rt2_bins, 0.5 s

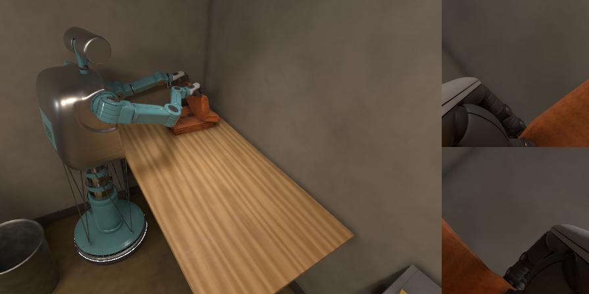R 735 -20 1063, 72 1 -70, 70 1 72, 2, tips 11 32 124, 21 47 125, 4 51 128. L 773 185 1064, 72 -4 -69, -69 4 -72, 1, tips 19 -34 125, 22 -51 126, 5 -48 126. Base. Camera -279 -1209 1788, 59 55 -59, 73 -67 10

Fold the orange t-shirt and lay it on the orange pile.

0 115 131 114 129 134 128 255 128 128 128 128 128 128 128 128 128 115 131 114 128 136 126 255 128 128 128 128 128 128 128 128 128 128 128 128
